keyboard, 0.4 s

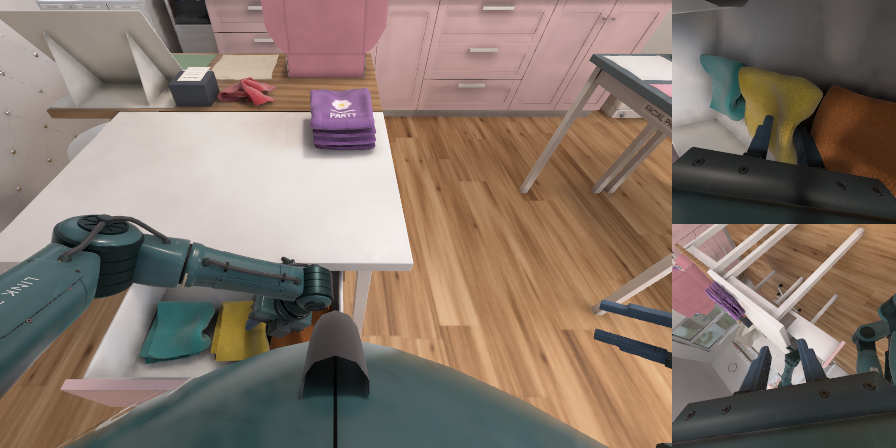R 404 424 178, -70 43 57, -1 79 -61, 37. L -164 614 248, -61 79 0, 79 61 0, 30. Base. Head 0 49. Camera 1289, 0 75 66, 100 0 0

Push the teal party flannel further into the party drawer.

L> d16 r15 x3
